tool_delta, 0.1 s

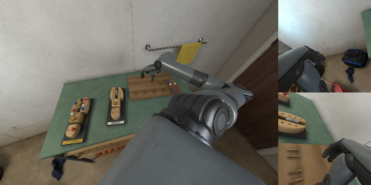R 67 491 557, -1 100 -1, -84 0 54, 67, tips 17 5 124, 27 88 124, 6 88 125, -13 40 67. L -559 272 -204, 0 100 0, 79 0 -61, 96, tips 17 13 122, 29 -106 123, 6 -107 125, -18 -107 121. Base. Head -52 50. Camera 629, 0 77 64, 100 0 0

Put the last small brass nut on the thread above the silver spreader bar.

R438473511500499515501t500500500i500500500m500500500r500500500 L500500500 B500500500
